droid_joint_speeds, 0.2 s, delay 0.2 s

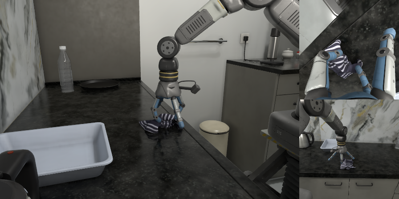R joints 27 41 88 -1 51 -33, 409 -205 868, 0 -1 -100, 99 11 0, 48, tips 0 -30 123, 93 0 111, 0 31 123, -95 0 110. Torso joints 184. Camera 636 452 1134, -23 -93 -28, -97 25 -1

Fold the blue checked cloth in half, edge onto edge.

[-0.03, -0.05, 0.11, -0.04, -0.09, 0.06, 0.85, 0.000, 0.016, -0.014, -0.007, 0.000, 0.011, 0.000, -0.027, -0.021, 0.010, 0.000, 0.010, 0.000]
